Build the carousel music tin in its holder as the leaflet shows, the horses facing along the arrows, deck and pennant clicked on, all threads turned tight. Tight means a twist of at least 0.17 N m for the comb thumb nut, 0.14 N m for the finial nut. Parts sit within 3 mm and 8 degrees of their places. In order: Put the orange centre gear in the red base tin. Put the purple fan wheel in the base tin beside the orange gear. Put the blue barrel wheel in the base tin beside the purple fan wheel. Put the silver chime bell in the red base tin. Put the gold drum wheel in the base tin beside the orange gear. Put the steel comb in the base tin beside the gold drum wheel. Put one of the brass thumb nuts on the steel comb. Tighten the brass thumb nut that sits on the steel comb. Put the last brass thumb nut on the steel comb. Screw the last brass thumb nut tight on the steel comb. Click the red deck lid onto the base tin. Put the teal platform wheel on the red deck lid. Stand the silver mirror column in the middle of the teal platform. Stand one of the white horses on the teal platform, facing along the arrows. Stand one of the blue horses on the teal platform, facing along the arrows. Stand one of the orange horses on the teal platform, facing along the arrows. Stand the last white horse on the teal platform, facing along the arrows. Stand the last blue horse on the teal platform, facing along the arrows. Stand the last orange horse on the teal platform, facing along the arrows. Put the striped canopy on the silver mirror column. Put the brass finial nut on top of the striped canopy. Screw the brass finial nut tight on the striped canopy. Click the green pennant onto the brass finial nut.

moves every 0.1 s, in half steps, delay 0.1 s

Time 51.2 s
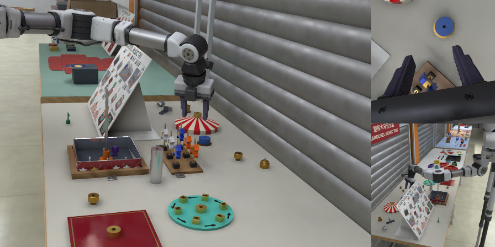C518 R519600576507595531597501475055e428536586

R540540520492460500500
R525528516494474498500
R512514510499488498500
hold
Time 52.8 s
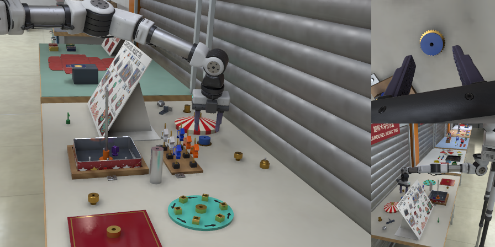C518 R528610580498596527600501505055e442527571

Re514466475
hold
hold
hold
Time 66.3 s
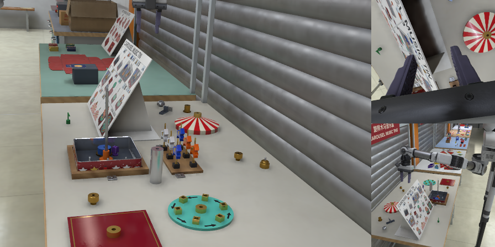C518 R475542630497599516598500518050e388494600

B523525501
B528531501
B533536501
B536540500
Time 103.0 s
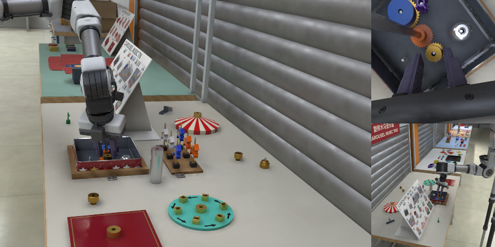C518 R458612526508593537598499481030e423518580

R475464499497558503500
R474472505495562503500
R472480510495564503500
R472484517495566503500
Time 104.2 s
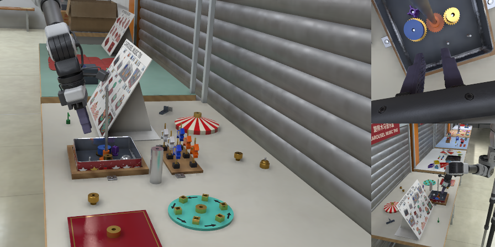C518 R444600537528596504513500401024e384504604

R493500510501516502500
R497500503
hold
hold
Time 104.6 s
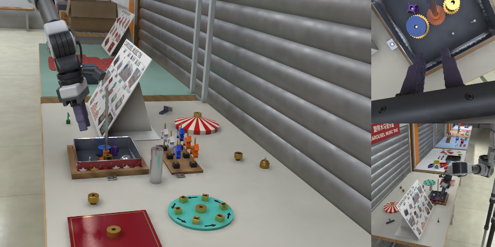C518 R442600540527596500498501400024e378502606

B496500500
B484500500
B467500500
B453500500
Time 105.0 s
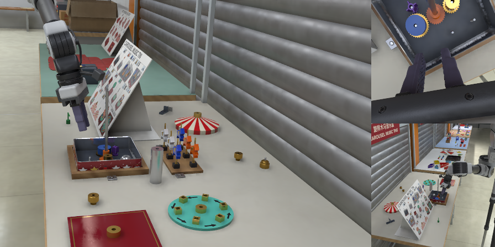C518 R441600539527596500498501400024e377502605

B447500500
B452500500
B466500500
B485500500
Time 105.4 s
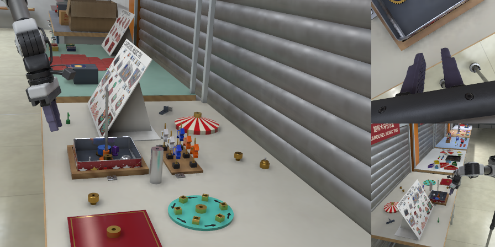C518 R421599534527596500498501400024e358502599

hold
hold
hold
hold
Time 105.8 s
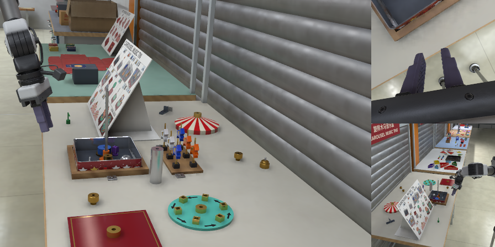C518 R418600533527596500498501400024e355502598

hold
hold
R500508500
R500516500
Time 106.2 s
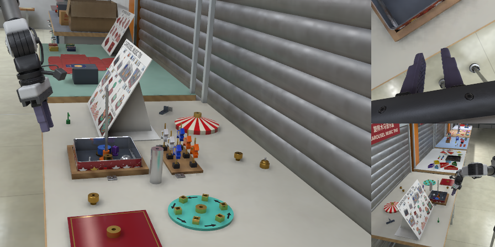C518 R418600533527596500498501400024e355502598

R502526501
R502530501
R502528499
R500522500
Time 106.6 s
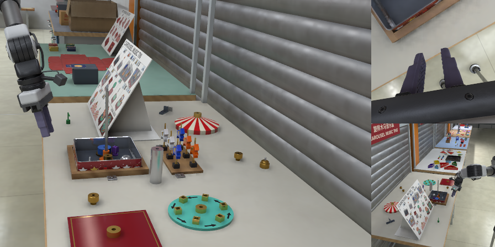C518 R418604533527596500498501400024e356505599

R500514500
hold
hold
hold
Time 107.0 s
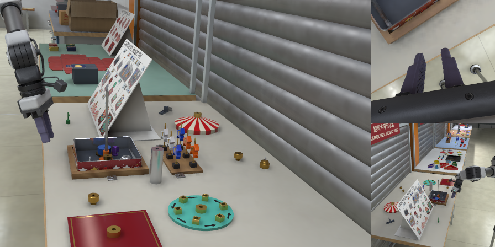C518 R418607533527596500498501400024e357508599

R499500510501504498500
R497500524499510496500
R494500548500516494500
R493500567498522491500
R492502583499528489500e395488517
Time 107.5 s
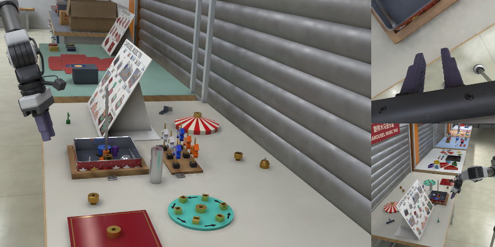C518 R418607539530595498491501400024e347504601

R490502589498532487500e386498512
R489502586496530486500e401488502
R492500577497528489500e433470493
R495500557498522491500e463470491
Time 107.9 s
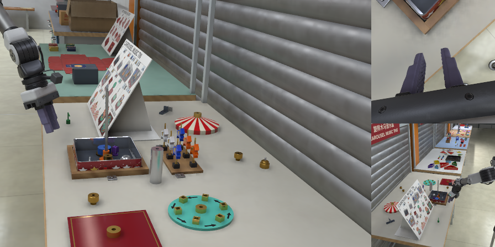C518 R416608554536593491472501404024e331503602

R497502537499514496500
R499500518499506498500
hold
hold
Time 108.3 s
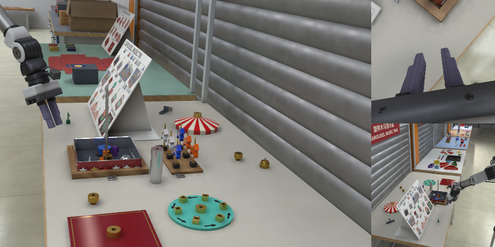C518 R415608563538591486462501407024e326499601

hold
hold
B502500500
B510500500
B525500500
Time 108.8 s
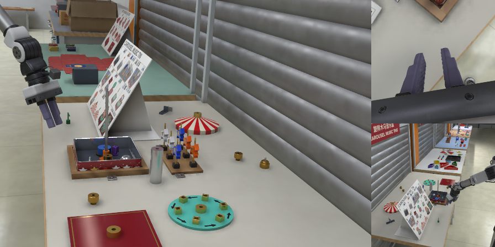C518 R415608563538591485462501407024e326499601

B541500500
B551501500
R502504501 B551501500
B542501500
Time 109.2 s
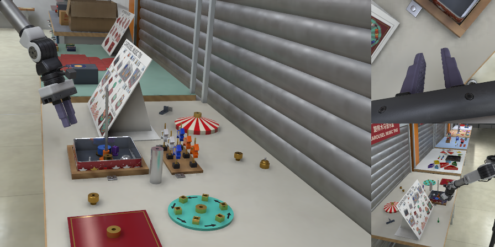C518 R428608567538591485462501407024e339499605

B525500500
hold
hold
hold
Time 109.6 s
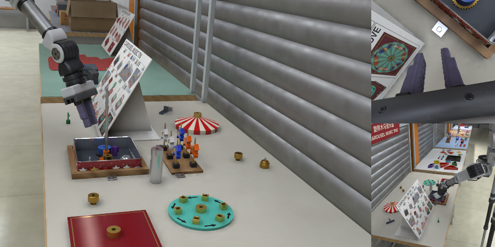C518 R440608571538591485462501408024e351499608

hold
hold
hold
hold
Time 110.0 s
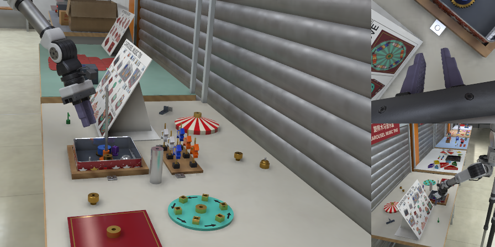C518 R439608571538591485462501407024e350499608

hold
hold
Re507492498
Re517478493
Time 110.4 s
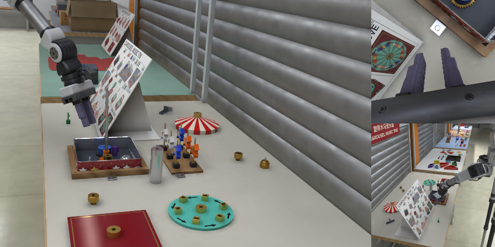C518 R439608571538591485462501407024e350498608

Re519474491
hold
hold
R504488499499492502500e491510503
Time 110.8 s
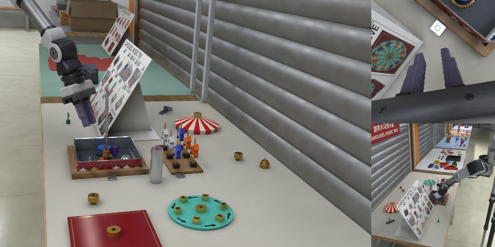C518 R439608571538591485462501408024e353495607

R513474498501482502500e481520507
R522454496503468505500e481526509
R531436495502456507500e493528508
R537422494501448511500e510518507
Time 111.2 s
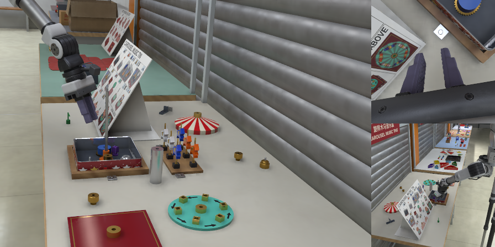C518 R441603570538592490473501404024e350498608

R538416492501442511500e527514506
R538416491501440511500e542516506
R536416490499440510500e552504501
R534418489497440511500e561486493
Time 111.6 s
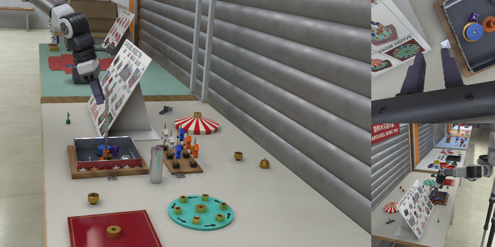C518 R450584568531595506517501401024e357502609

R534416489497440511500e563488492
R533418487495440509500e562488489
R532418484493440508500e564500490
R532420484493440508500e561488485
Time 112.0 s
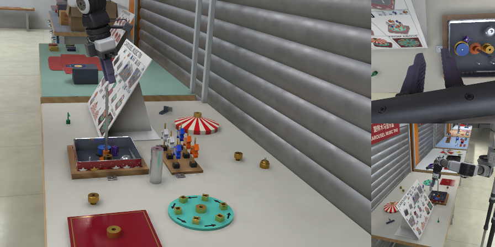C518 R456567566521597513556500417024e370499607

R532422484493440508500e561490483
R530426484494442507500e557494484
R525434485493448504500
R520452489494460505500
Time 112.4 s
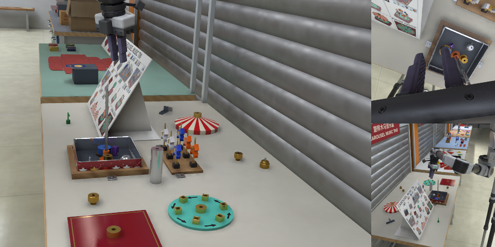C518 R461553563511598514582500442024e379498605

R515468492495474503500
R507486496498488501500
R502496499
hold
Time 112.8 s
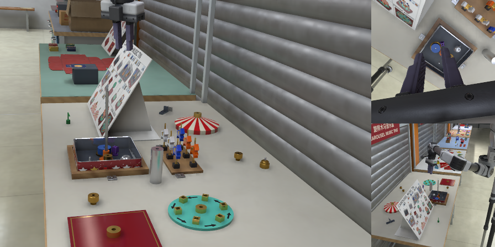C518 R464546561506599512592500460024e384495602

hold
B500501500
B501503500
B502507500
R499500502 B504512500
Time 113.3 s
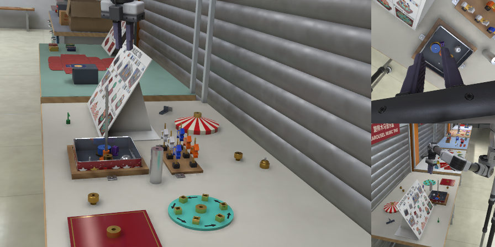C518 R464546561506599512592500460024e384495602

B505517500
B506521500
B507524500
B509527499
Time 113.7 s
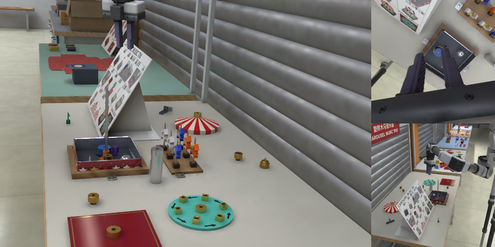C518 R464546568506599512592500460024e384495609

B510531499
B511534499
B512537500
B513540500
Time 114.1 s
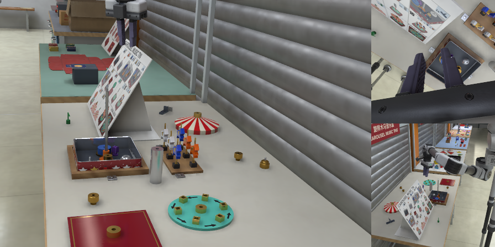C518 R464546580506599512592500460024e384495621

B513542500
B514544499
B514545499
B515547499
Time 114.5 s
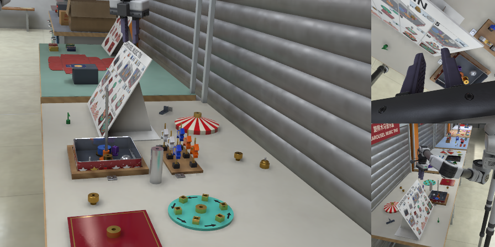C518 R465546597506599512592500460024e384495638

B515548500
B515548500
B515548499
B515548499
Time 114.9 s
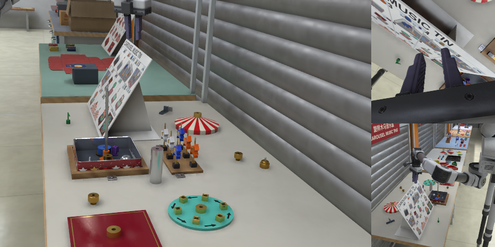C518 R465546617506599512592500460024e385495658

B515548499
B515546500
B515545500
B514543500
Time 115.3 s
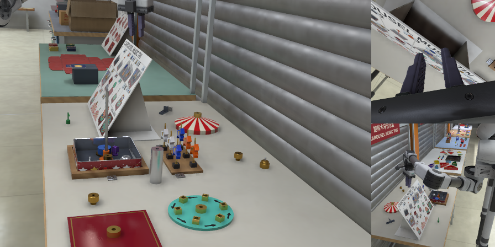C518 R466546637506599512591500459024e386495678

B513541499
B512538499
B511536499
B510533500
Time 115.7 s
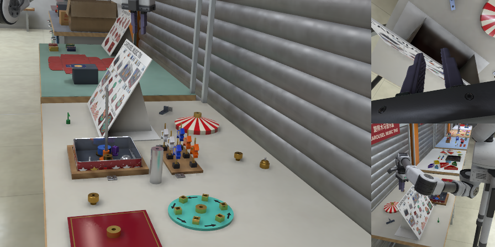C518 R466546654506599512591500459024e386495695

B509530500
B508526500
B507522499
B506518500
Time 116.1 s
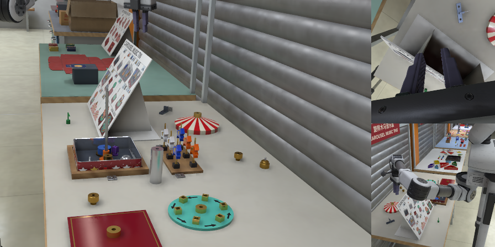C518 R466546667506599512591500459024e386495708

B505514500
B504510500
B502506500
hold
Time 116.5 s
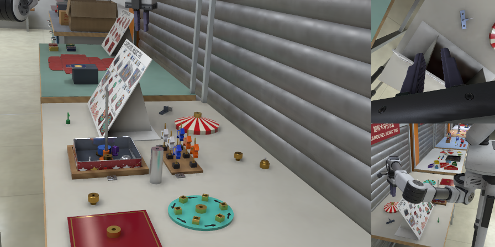C518 R467546673506599512591500459024e387495715

hold
hold
hold
hold
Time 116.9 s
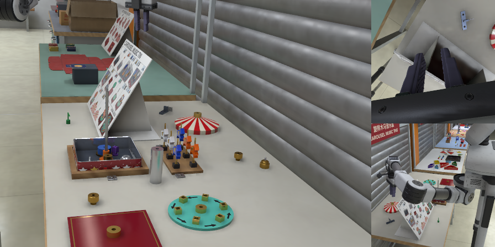C518 R467546674506599512591500459024e387495715

hold
R507510498498492499500
R518522497498482501500
R531542492495468503500
R541554487491456502500
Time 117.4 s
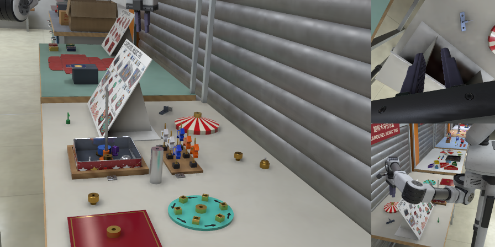C518 R468548674505599512593500464024e388496715

R544564486489446501500
R544566484487442501500
R540566483487440501500
R539564482488440499500
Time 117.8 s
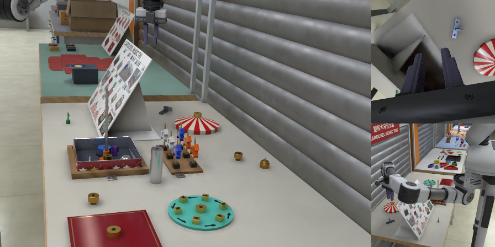C518 R476560671500600506600500498024e397501713

R534560483488440497500
R532558484491442495500
R531558486491440495500
R531560486492440493500
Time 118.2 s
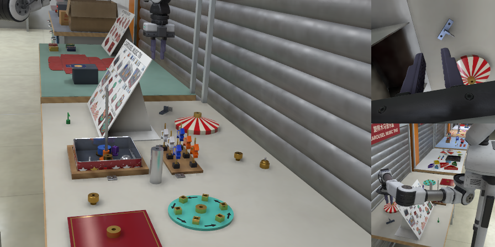C518 R484573667500600498592500539024e403508712

R529562486492440493500
R529560486494440492500
R527560485494442492500
R527556487496448493500
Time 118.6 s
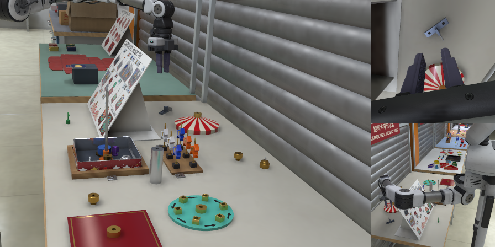C518 R490585664506600494568500573024e406514711

R520542489495460494500
R512528493497474495500
R505514497499488498500
hold
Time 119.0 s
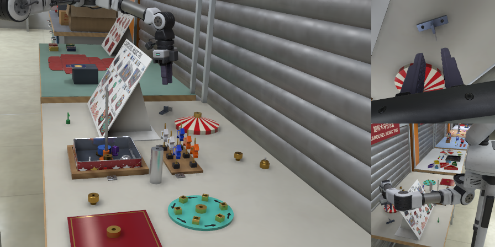C518 R494594662512599494545500590024e409518710

hold
R500498500500500500500
hold
R500500500e504484495
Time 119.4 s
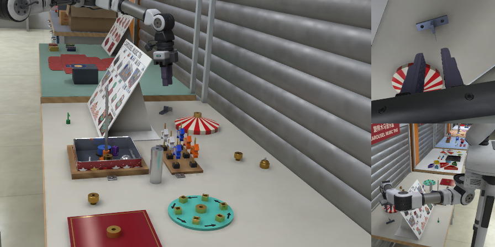C518 R494595662512599494543500590024e409518710

Re506452487
Re511426476
R499498502e513418468
R499500502500498500500e512422464
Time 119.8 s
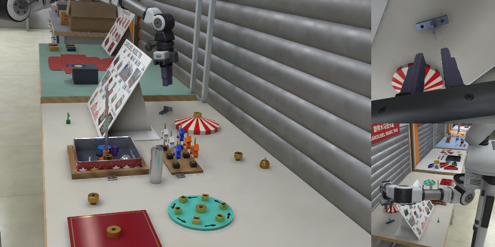C518 R494595662512599494543500590024e410510707

R499500502e514428460
Re515432456
Re513436454
R501498502e513446456
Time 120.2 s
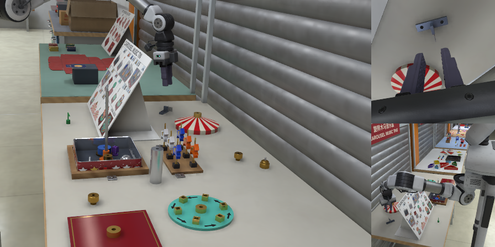C518 R494595662513599494543500590024e413495700

Re508470473
hold
hold
hold
R500512500
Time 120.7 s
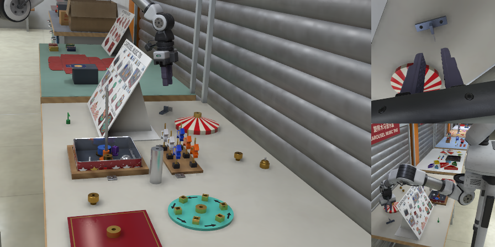C518 R494595662513599494543500590024e414488694

R501526498e505524510
R501544496e508546521
R501554496500502500500e509562528
R501550498e506556523
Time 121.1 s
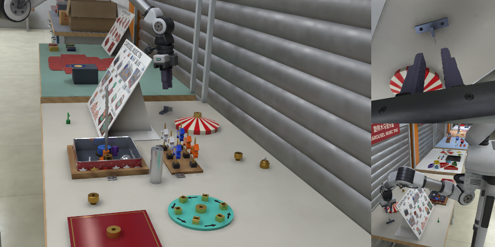C518 R494599662512599494543500590024e415493696

R501536498e504542516
R501518498e502520507
Re501506502
hold
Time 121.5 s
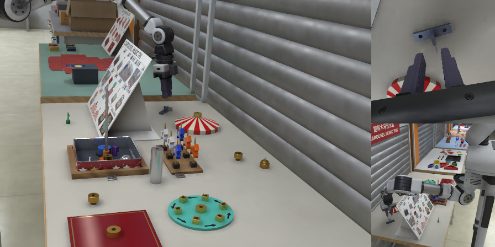C518 R494607661512599494544500590024e416502699

hold
hold
R497508503500498500500e498510506
R496518505500496500500e495518511
R494534505500494500500e498536514
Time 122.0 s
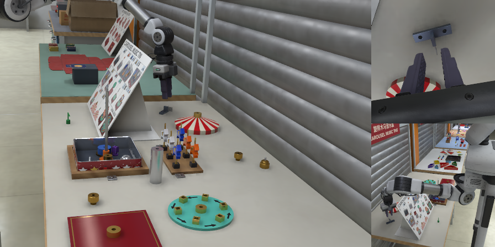C518 R494608662513599494543500590024e416502699

R498544506e504538509
R501548502e510536503
R504542501500498500500
R502528499
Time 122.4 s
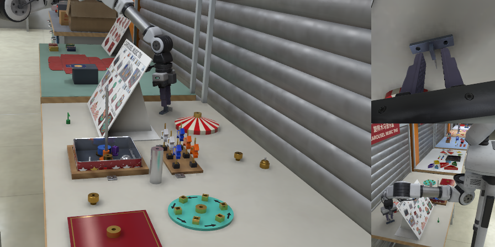C518 R494617662513599495541500591024e417509701

R502516499
hold
hold
R500500500
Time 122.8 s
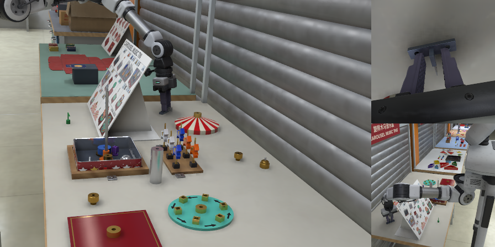C518 R494620662513599495540500592024e418512701

R500500500500500500476
hold
hold
hold
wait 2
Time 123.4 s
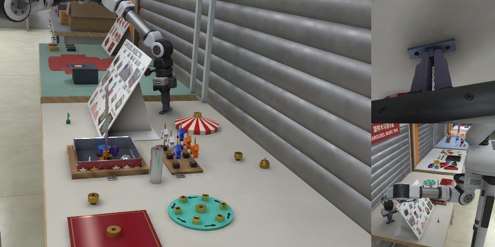C518 R494620662513599495540500592005e418512701

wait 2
R500490500
R502474499501500498500
R508446494499498496500
R514424487497496495500
